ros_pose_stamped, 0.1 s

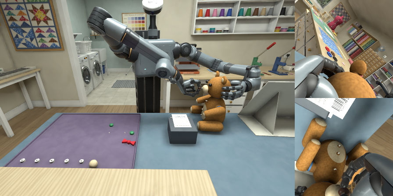R 462 136 206, 32 95 0, -33 12 -94, 2, tips 17 32 107, 25 57 109, 6 45 64, -14 42 57. L 502 229 215, -38 -92 -1, -92 38 2, 96, tips 17 18 120, 28 -94 125, 6 -99 126, -17 -93 121. Base. Camera 1067 -293 469, -88 22 -42, 24 97 -2
right_pose: {position: {x: 0.4617, y: 0.1361, z: 0.2058}, orientation: {x: -0.665, y: 0.236, z: 0.015, w: 0.708}}
right_gripper: {position: 0.0021}
right_thumb: {thumb_x: 0.0167, thumb_y: 0.0323, thumb_z: 0.1071}
right_index: {index_x: 0.0249, index_y: 0.0572, index_z: 0.1089}
right_middle: {middle_x: 0.0056, middle_y: 0.0446, middle_z: 0.0638}
right_ring: {ring_x: -0.0135, ring_y: 0.0423, ring_z: 0.0568}
left_pose: {position: {x: 0.5024, y: 0.2287, z: 0.2152}, orientation: {x: 0.402, y: -0.588, z: 0.384, w: 0.588}}
left_gripper: {position: 0.0960}
left_thumb: {thumb_x: 0.0166, thumb_y: 0.0185, thumb_z: 0.1197}
left_index: {index_x: 0.0279, index_y: -0.0942, index_z: 0.1254}
left_middle: {middle_x: 0.0056, middle_y: -0.0993, middle_z: 0.1256}
left_ring: {ring_x: -0.0167, ring_y: -0.0929, ring_z: 0.1213}
base: {forward: 0.0000, left: 0.0000, turn_left: 0.000}

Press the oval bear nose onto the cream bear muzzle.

right_pose: {position: {x: 0.4623, y: 0.1390, z: 0.2057}, orientation: {x: -0.665, y: 0.236, z: 0.015, w: 0.708}}
right_gripper: {position: 0.0000}
right_thumb: {thumb_x: 0.0192, thumb_y: 0.0409, thumb_z: 0.1040}
right_index: {index_x: 0.0239, index_y: 0.0480, index_z: 0.1033}
right_ring: {ring_x: -0.0133, ring_y: 0.0416, ring_z: 0.0573}
left_pose: {position: {x: 0.5027, y: 0.2286, z: 0.2150}, orientation: {x: 0.402, y: -0.588, z: 0.385, w: 0.587}}
left_gripper: {position: 0.0838}
left_thumb: {thumb_x: 0.0178, thumb_y: -0.0217, thumb_z: 0.1257}
left_index: {index_x: 0.0250, index_y: -0.0643, index_z: 0.1242}
left_middle: {middle_x: 0.0056, middle_y: -0.0834, middle_z: 0.1253}
left_ring: {ring_x: -0.0157, ring_y: -0.0887, ring_z: 0.1214}
base: {forward: 0.0001, left: 0.0000, turn_left: 0.000}
